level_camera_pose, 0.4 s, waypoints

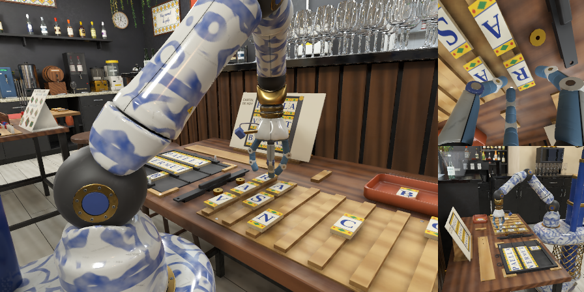R 133 257 699, 1 100 0, 24 0 97, 41, tips 0 -16 147, 47 27 146, -14 8 147. Base. Camera 291, -1 25 97, 100 4 0
R533564425501600500524500597041t500500500i500500500m500500500 B500500500

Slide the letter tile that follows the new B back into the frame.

R533569425501600500528500596041
